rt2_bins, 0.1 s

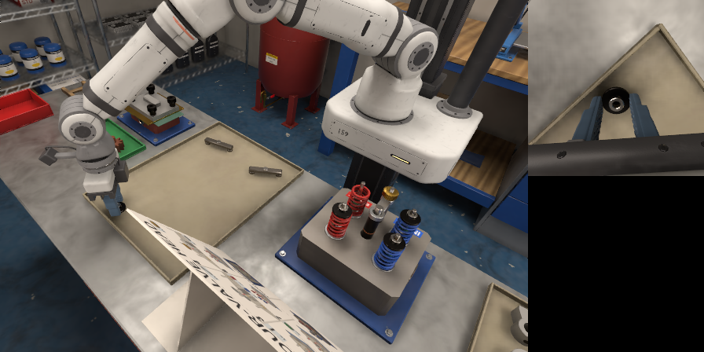R 670 -329 21, 0 0 -100, -62 -78 0, 32. Base. Camera 841 207 570, -59 -44 -68, -64 77 6

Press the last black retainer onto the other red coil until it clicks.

0 128 128 128 128 128 129 181 128 128 128
